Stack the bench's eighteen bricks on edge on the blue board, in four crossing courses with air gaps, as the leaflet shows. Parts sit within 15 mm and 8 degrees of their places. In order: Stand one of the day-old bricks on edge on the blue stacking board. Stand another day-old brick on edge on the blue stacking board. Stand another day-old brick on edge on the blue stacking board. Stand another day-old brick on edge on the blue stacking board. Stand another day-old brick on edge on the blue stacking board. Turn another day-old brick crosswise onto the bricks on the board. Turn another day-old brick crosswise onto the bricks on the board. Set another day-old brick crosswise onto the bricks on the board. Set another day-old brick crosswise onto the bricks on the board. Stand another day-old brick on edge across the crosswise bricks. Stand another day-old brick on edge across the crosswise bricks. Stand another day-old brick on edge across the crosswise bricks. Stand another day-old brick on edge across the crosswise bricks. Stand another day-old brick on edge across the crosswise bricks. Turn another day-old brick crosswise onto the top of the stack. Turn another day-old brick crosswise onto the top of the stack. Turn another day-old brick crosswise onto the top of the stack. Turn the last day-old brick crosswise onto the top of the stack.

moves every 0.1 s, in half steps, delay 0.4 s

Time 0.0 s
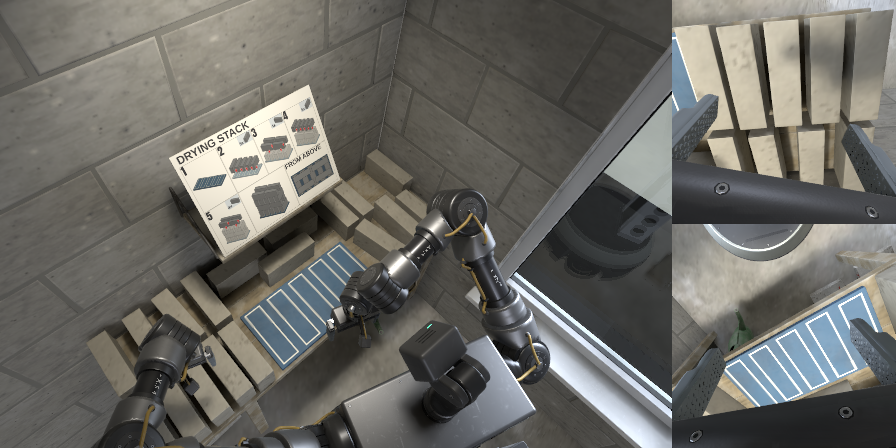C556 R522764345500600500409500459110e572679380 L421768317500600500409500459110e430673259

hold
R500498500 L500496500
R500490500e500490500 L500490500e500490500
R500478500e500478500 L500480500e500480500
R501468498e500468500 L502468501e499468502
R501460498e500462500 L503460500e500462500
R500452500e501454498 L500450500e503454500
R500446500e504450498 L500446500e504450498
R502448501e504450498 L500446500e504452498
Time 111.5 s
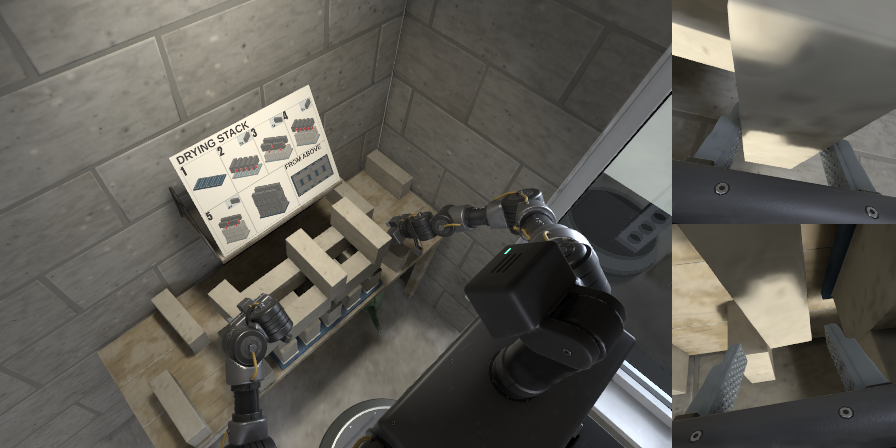C556 R554810452450578539438500421070e631712406 L448764355454579540433499426060e468739264

L578482568501510501500
L561486549
L540494531503502500500
L525496517
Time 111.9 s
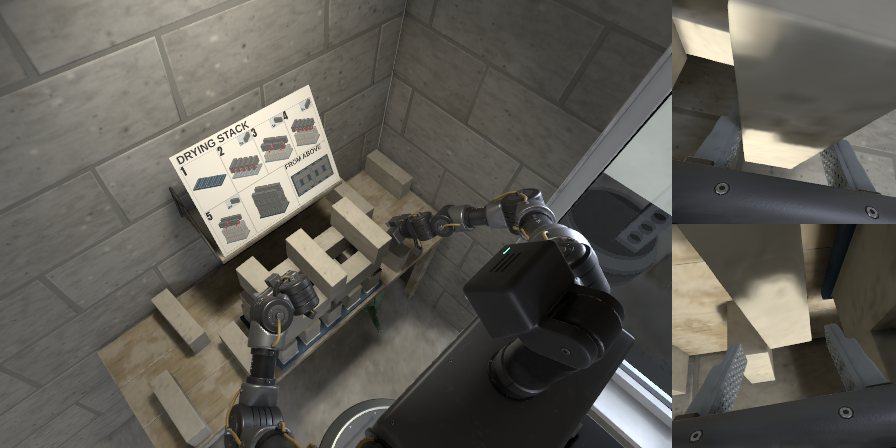C556 R554810452451578539438500421070e631712406 L466763374456578544429500430060e469734280

L513502504
L511506497
L508508494
L507506495
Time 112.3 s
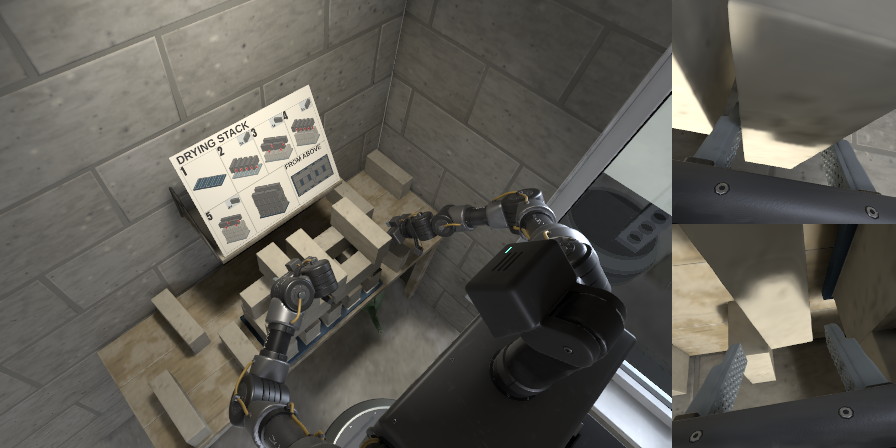C556 R554810452450578539438500422070e631712406 L476764384457578546427499432060e471729291

L504500496
L504498496
hold
hold
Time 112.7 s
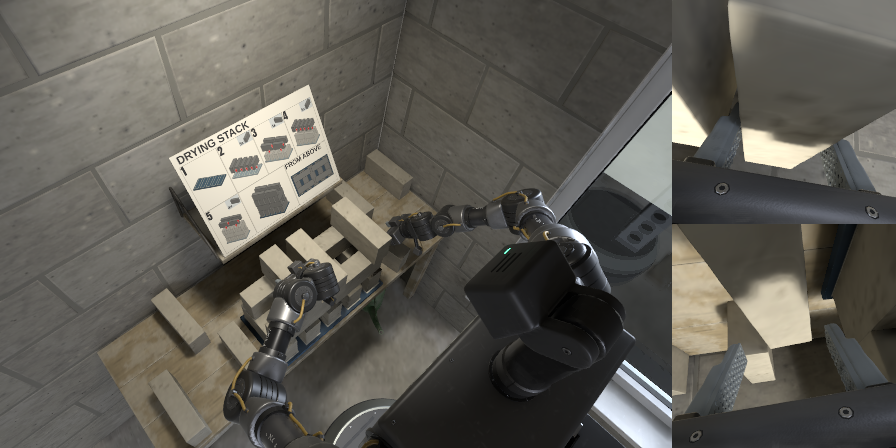C556 R554810452450578539438500421070e631712406 L477768385458578546426500432060e469727292

hold
L503504497501500501514
hold
hold
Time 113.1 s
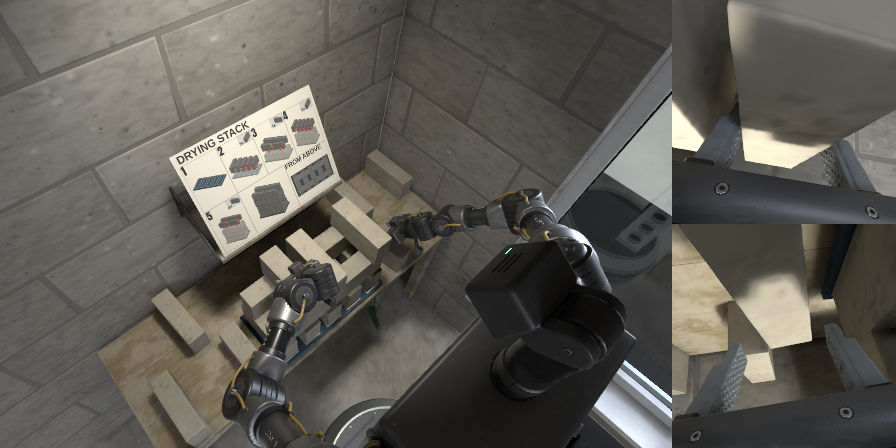C556 R554810452450577539438500421070e631712406 L477769385458578546426500432060e468726293

hold
L498504496500500500500
L497502497
L500498497
L500482500
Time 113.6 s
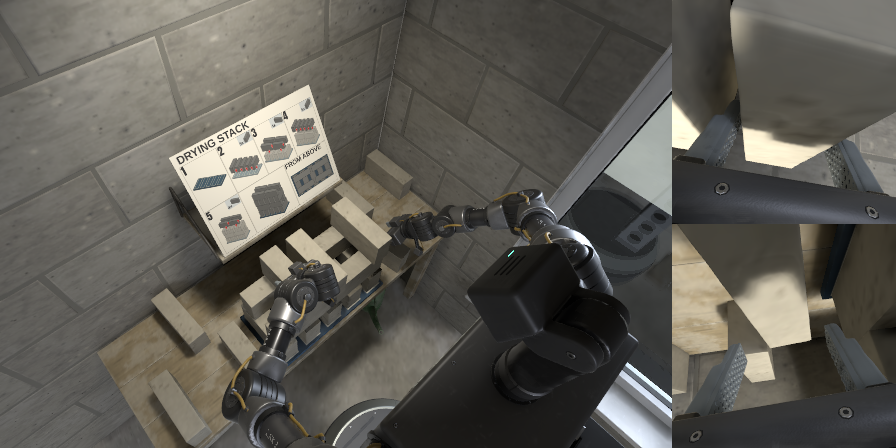C556 R554809451450577539438500421070e631712406 L477769385457578546426500432068e468726293

L499466501499500499500
L497446503
L499430499
L491424489
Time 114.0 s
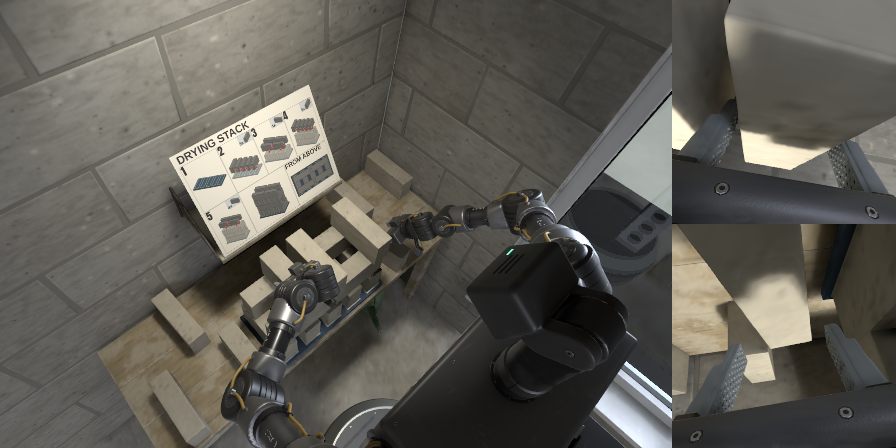C556 R554810451450577539438500421070e631712406 L477769385457578546426500432074e468726293

L482430478
L464456462
L451484447
L436514434
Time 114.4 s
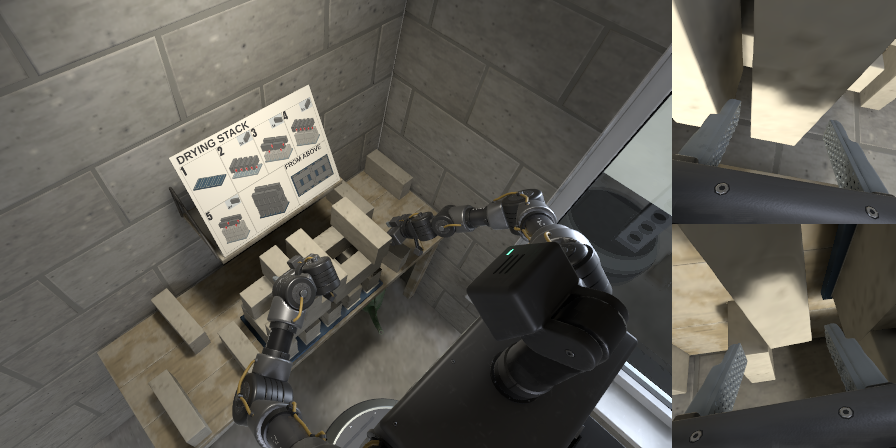C556 R554810452450577539438500421070e631712406 L477760385458578546426500433074e473729293

L431532427501498501500e477526428
L431548427
L436558431
L439568434
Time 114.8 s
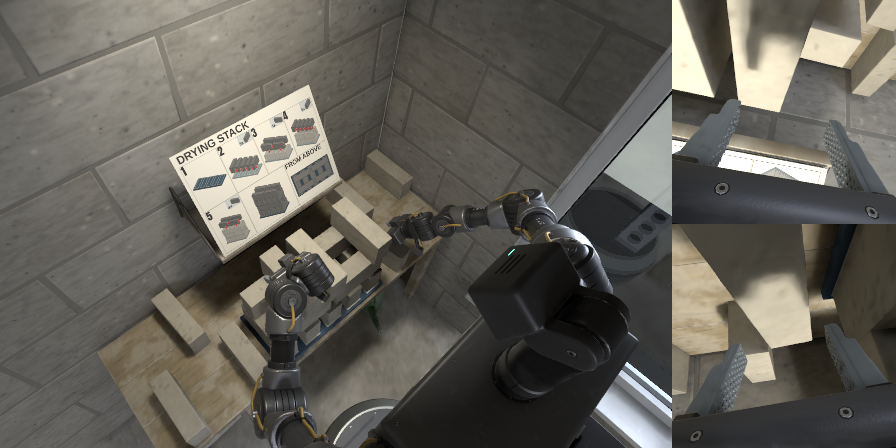C556 R554810452450577539438500421070e631712406 L471750378458578546426500433074e480736288

L442570439
L446576443
L454584450
L465596461
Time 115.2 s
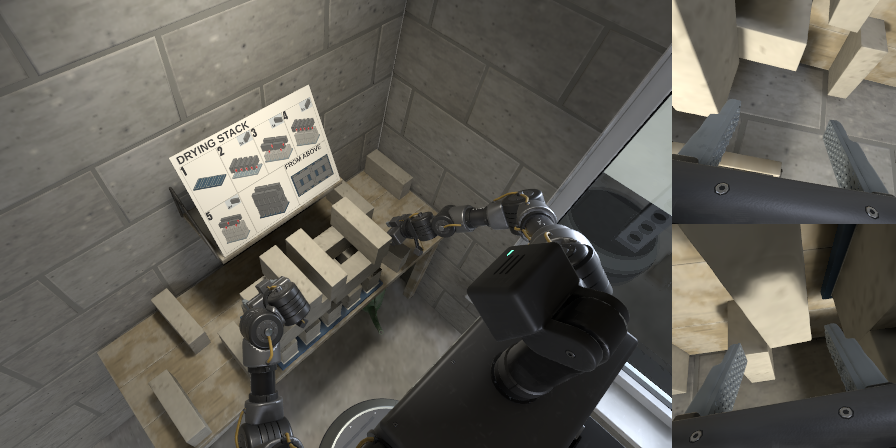C556 R554809451450577539438500421070e631712406 L458759364458578546427500432074e472739272

L479604476
L491608486
L495608493e502500515
L499596499
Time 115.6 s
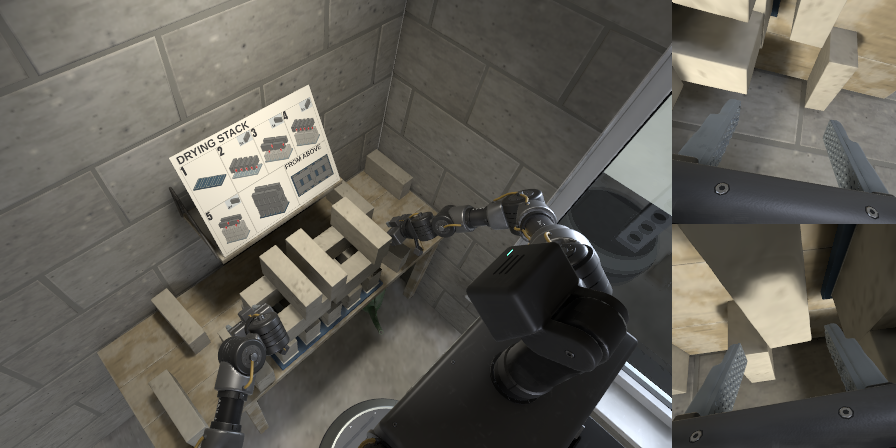C556 R554809451450577539438500421070e631712406 L447774353457578546427500432074e450729256

L500584500
L503564500
L503546500
L501524501
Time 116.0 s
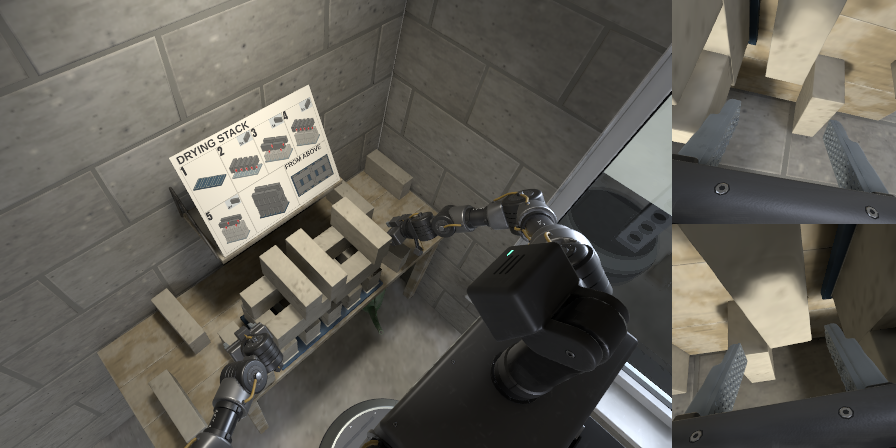C556 R554809451450577539438500421070e631712406 L444795348457578546427500432074e445725255

hold
hold
hold
hold
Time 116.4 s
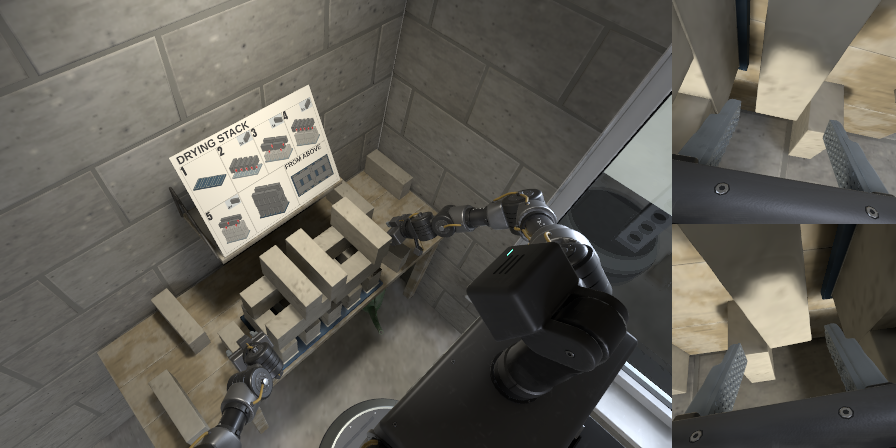C556 R554809451450577539438500421070e631712406 L443808348457578546427500432074e449728258

R500526500500498500504 L503524500
R501552501499498499500 L503548500501500501500
R500566500 L503564500e528518525
R499556501 L500556500
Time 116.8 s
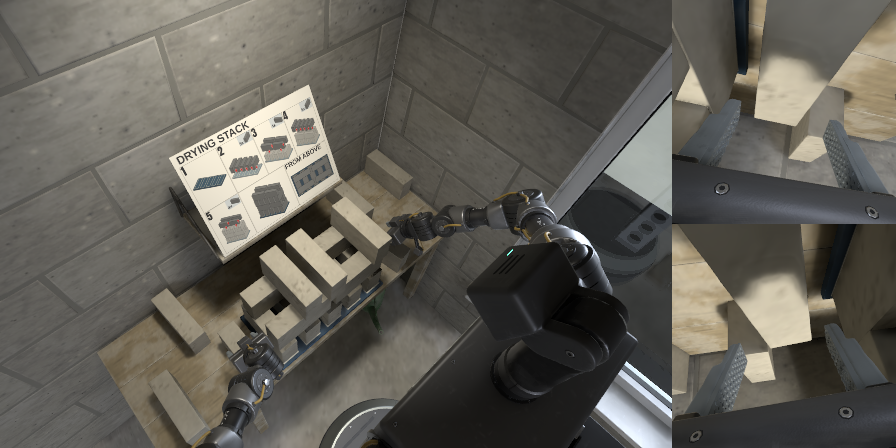C556 R554809451450577539438500421070e631712406 L443810348458578546427500432074e450728258

R500546497 L499542501
R501530499 L501528499
L501512499
R500504500
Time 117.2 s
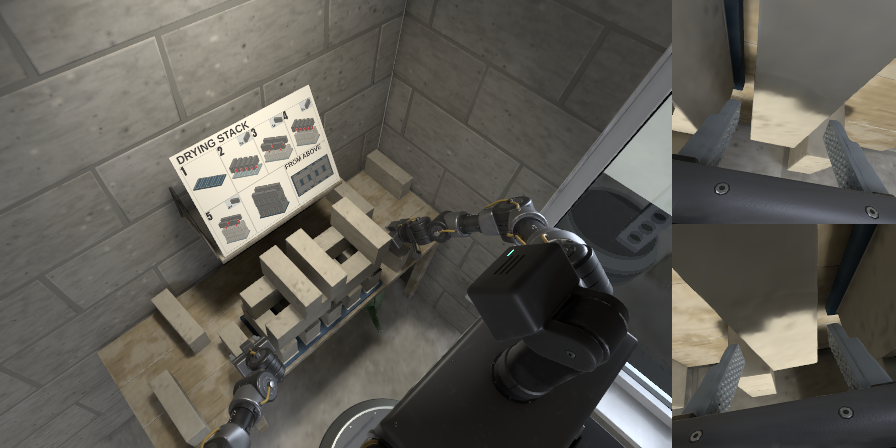C556 R554817452450578538439500421074e626717404 L444818348457578546427500432074e454731261

L500500500
hold
hold
hold
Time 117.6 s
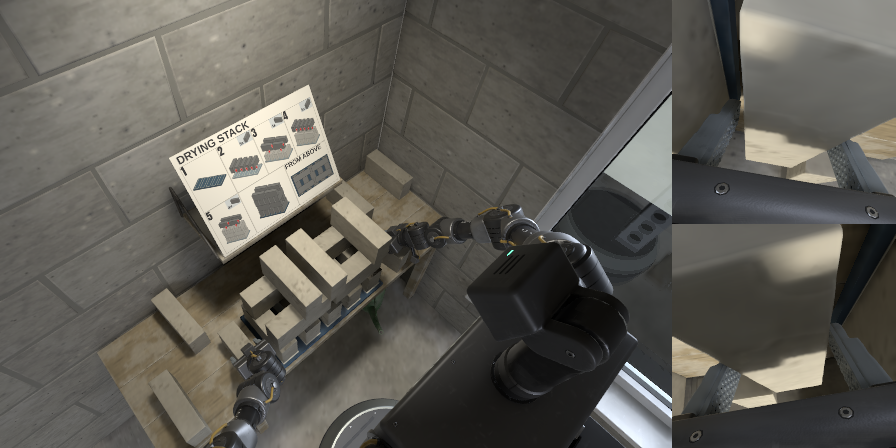C556 R554824452450578538439500421074e621722401 L444824348457577547427500432074e457733264

R500498500500500500460 L500500500500500500460
R500498500500500500460 L500500500500500500460
R500500500500500500460 L500500500500500500460
R500500500500500500460
R499500499500500500460 L504498501500500500460
R499500499500500500490 L503498503500500500490
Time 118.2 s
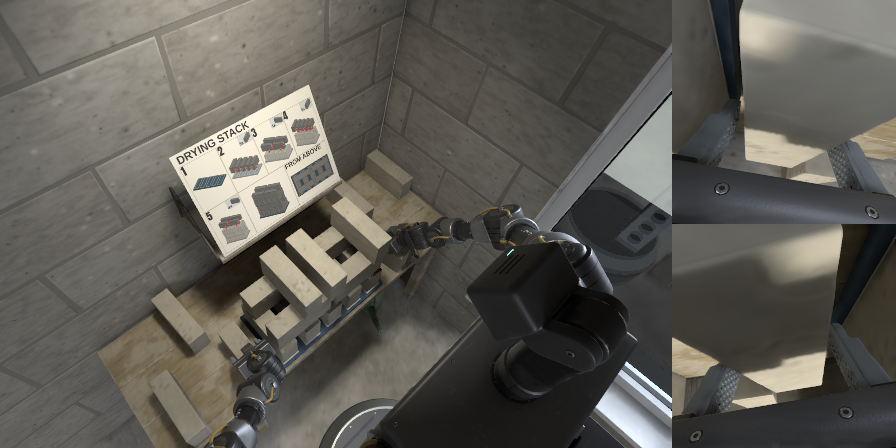C556 R554824452450578538439500421074e621722401 L444824348457577547427500432074e457733264

R499498499500500500490 L503496503500500500490
R499486499500500500490 L503484503500500500490
R499466499 L503466503
R499436499 L503436503
R497402500e550440534 L502404504e456468477
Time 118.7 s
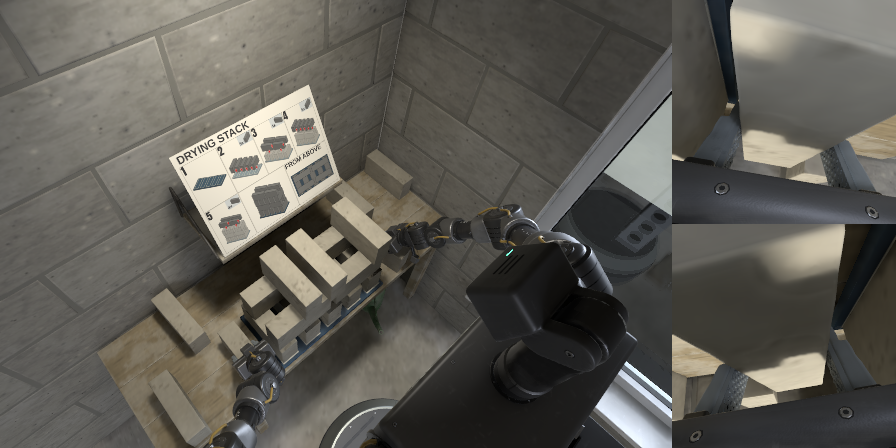C556 R554824452451578538439500421060e621722401 L443824348457577546426500432060e457733264

R496374499e558426537 L503380503e451462474
R497356492e558426534 L509362502e455466475
R495354493e555428528 L509360508e463472478
R493354499e548430525 L508360515e475478486
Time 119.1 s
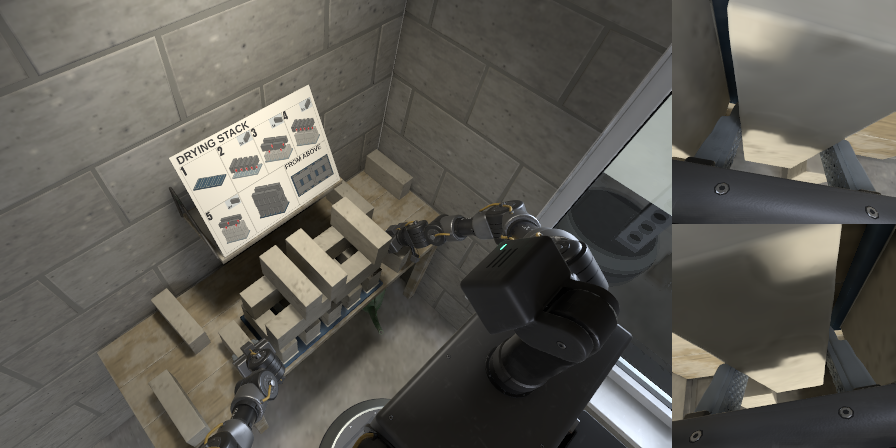C556 R554822451452580537439500421060e625719403 L444822349458579544426499432060e455732262

R491364498e538436521 L511370521
R490364496e532438518 L514370521
R488360495e526440516 L515370522
R490360493e522440514 L517372520
